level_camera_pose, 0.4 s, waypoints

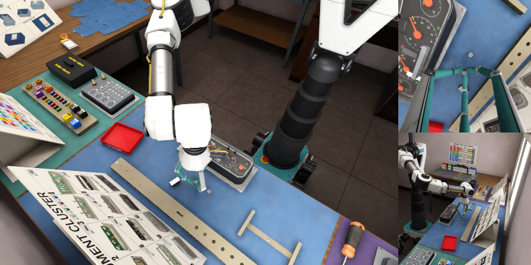R -9 651 313, 1 100 1, -61 1 -79, 8, tips 0 -12 199, 8 4 199, -9 5 199. Base. Camera 684, 0 79 62, 100 0 0
R498663328501600501439501421008t500500500i500500500m500500500 B500500500

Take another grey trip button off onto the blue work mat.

R497668328500600499439500421000t500504499i493497497m507496497
